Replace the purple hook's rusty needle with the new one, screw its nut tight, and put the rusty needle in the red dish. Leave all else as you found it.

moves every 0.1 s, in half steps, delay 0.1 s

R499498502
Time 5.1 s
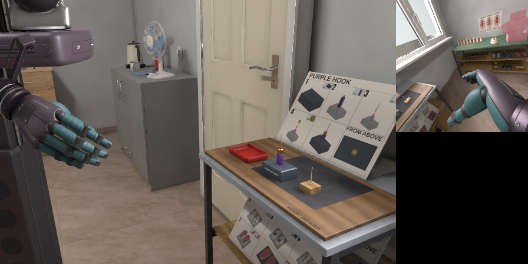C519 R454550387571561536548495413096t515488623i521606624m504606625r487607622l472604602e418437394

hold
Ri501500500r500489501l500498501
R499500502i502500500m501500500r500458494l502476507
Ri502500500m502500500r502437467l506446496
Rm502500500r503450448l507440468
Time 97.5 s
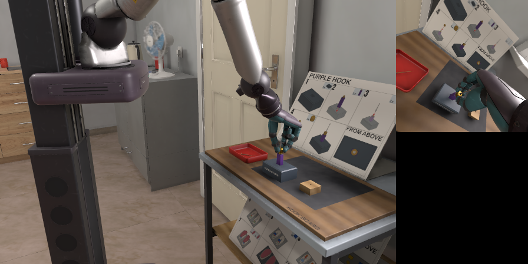C519 R560592476500600500589500546006t515535624i525557626m506555625r490543556l478541551e506462433

R499500502500492500500t500498500i500502499m500502500
R499500502500482500500t500497500i500504500m500505500
R499500502500462500500t500495500i500508500m500509500r500499502l500500501
R499500502500436500500t500495500i499506500m500509500r500497503
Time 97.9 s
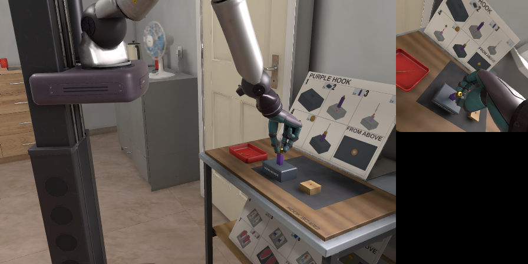C519 R560592476499600500587500550011t514532624i525559626m506558625r490543556l478541551e506463431

R501500498500410500500m500505500r500498506l501498505
R503496493501388498500t501500500i499500500m500501501r500499505l501499503e435674361
R505494489501374498500m500499500l501498504e458680409
R504494491501362498500m500499500r500499503l501498503e503652475
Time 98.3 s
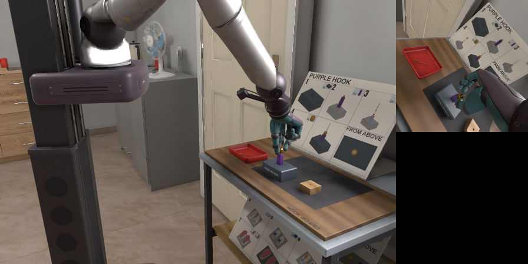C519 R560593477499600499556501583022t515528624i524565626m506565625r490540562l478540555e498481410

R502496496503354499500t500501500r500500502e544616529
R500498500502350501500r500500502l500500502
R498496504504348502500r500500502
R498498505501348503500
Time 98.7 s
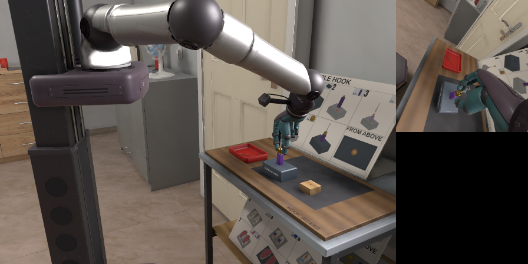C519 R561592476501600499479501598020t515529624i524564626m506564625r490540565l479538558e501502410

R495498506501348503500r500500501
R497496507499348502500l500500501
R495496506499348502500
R496496505497348501500
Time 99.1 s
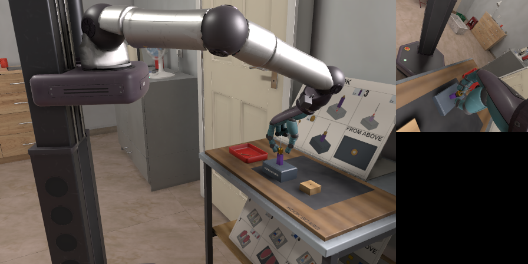C519 R561592476501600501407501537020t515529624i524565626m506564625r490540566l478539560e517506433

R496496505497348501500
R497496503497348501500
R497498503497346501500
R496498500496346500500
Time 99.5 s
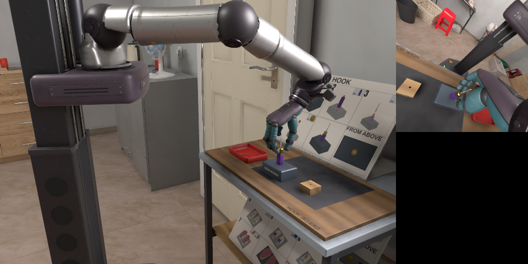C519 R560592477501600501407501463020t515529624i524565626m506564625r490540566l478539560e521502442

R496498500496348500500
R496498500497348501500
R496498500498348499500e485434480
R495498498500348500500
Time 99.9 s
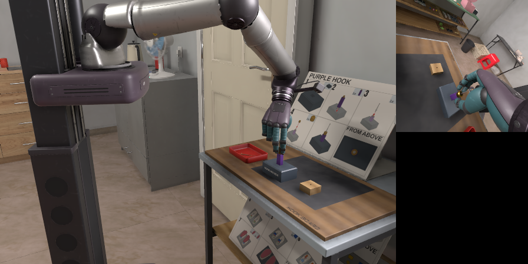C519 R560592477500600500470500405020t515529624i524565626m506564625r490540566l478539560e521492445

R495498498500350500500
R495498498500350500500e460436443
R494498499500350500500
R495498498500350500500e443444426
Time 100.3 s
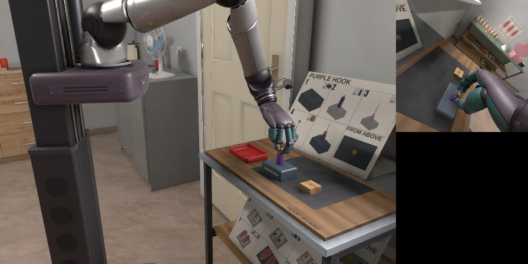C519 R560592476500600500554500416020t515529624i524565626m506564625r490540566l478539560e517481438

R495498498500348500500
R495498498501348498500
R495498498501348498500e441470432
R495498496500350500500
